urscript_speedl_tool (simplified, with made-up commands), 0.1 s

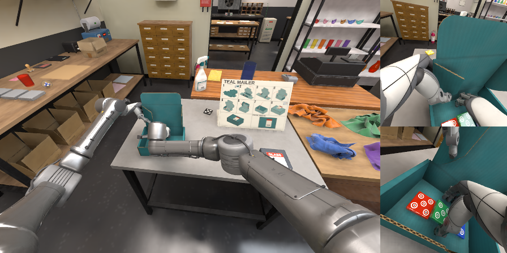R -155 647 566, 0 100 1, 2 -1 100, 83, tips 11 1 133, 25 100 135, 7 101 135, -11 101 132. L -223 528 650, 66 75 -4, -1 -4 -100, 30, tips 13 -18 134, 25 -62 136, 6 -67 135, -11 -67 132. Base. Head 3 42. Camera 664, 0 68 74, 100 0 0

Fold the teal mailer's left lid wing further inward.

right: speedl(in_tool([0.000, 0.000, 0.000, 0.00, 0.00, 0.00]), a=5)
right: rq_move(54)
right: set_thumb([0.000, 0.000, 0.000])
right: set_index([0.000, 0.000, 0.000])
right: set_middle([0.000, 0.000, 0.000])
right: set_ring([0.000, 0.000, 0.000])
left: speedl(in_tool([0.001, -0.005, 0.002, 0.02, 0.04, -0.02]), a=5)
left: rq_move(196)
left: set_thumb([0.000, 0.000, 0.000])
left: set_index([0.000, 0.017, 0.000])
left: set_middle([0.000, 0.016, 0.000])
left: set_ring([0.000, 0.018, 0.000])
set_base([0.000, 0.000, 0.00])
set_head([0.00, 0.00])
